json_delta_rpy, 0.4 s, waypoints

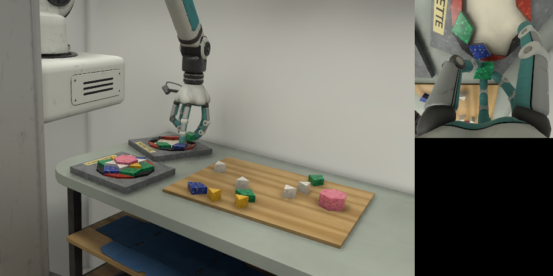R 696 9 75, -1 -1 -100, 47 -88 0, 31, tips 0 -23 146, 90 -29 145, 14 19 146, -14 19 146, -89 -29 145. Base. Camera -445 -509 416, 89 36 -27, 39 -92 7

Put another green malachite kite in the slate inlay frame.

{"arm": {"position": {"x": 44.1, "y": 33.8, "z": -13.4}, "rotation": {"roll": 0.5, "pitch": -0.2, "yaw": -1.4}, "grip": 0.10, "thumb": {"thumb_x": 0.0, "thumb_y": 11.6, "thumb_z": -5.9}, "index": {"index_x": -0.4, "index_y": 0.0, "index_z": 0.2}, "middle": {"middle_x": -7.6, "middle_y": -8.9, "middle_z": -5.0}, "ring": {"ring_x": 7.1, "ring_y": -9.8, "ring_z": -5.9}, "little": {"little_x": -0.1, "little_y": -0.1, "little_z": -0.1}}, "base": {"forward": -0.3, "left": -0.2, "turn_left": 0.0}}
